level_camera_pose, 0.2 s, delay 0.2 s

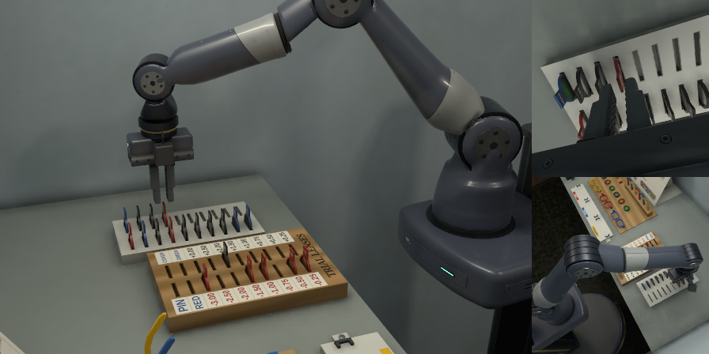R -188 532 1094, 0 100 0, 95 0 32, 13. Camera 609, 0 41 91, 100 0 0
R453633523500600500595500532013

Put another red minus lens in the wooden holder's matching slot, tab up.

R453638523500600499595500532013
